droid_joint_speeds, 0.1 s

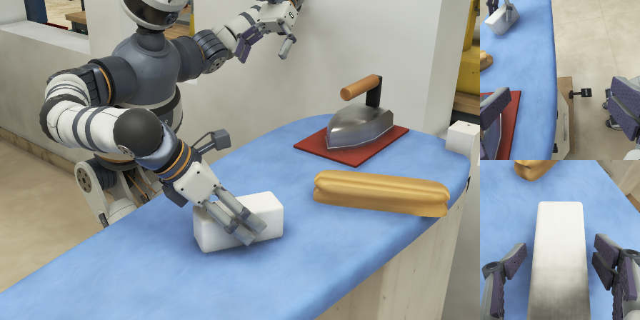R joints 126 41 94 37 123 84 -62, 617 -298 34, 32 58 -74, 87 -49 0, 88. L joints 170 67 73 120 -35 -63 140, 325 112 154, 14 -74 -66, -98 -1 -19, 120. Torso joints 361. Camera 1119 -880 514, -59 68 -44, 76 65 -1

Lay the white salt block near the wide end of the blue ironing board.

[0.00, -0.02, 0.00, -0.03, 0.00, 0.00, -0.01, 0.27, -0.01, 0.00, 0.00, -0.01, 0.00, 0.00, -0.01, 0.00, 0.000]
